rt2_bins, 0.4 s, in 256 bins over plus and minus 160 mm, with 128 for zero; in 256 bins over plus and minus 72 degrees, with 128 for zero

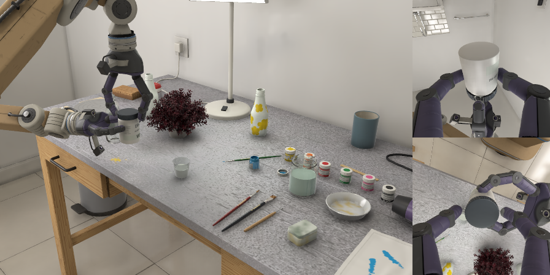R 462 -134 216, -1 0 -100, -34 94 1, 55, tips 0 -36 146, 0 36 147. L 462 -128 184, 26 -95 19, 96 27 1, 40, tips 0 28 145, 0 -29 146. Camera -81 -949 589, 63 65 -42, 71 -70 -1

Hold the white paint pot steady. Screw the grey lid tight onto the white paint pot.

0 129 129 128 128 128 153 143 128 128 128 128 128 128 128 128 128 128 128 128 205 128 128 128 128 128 128
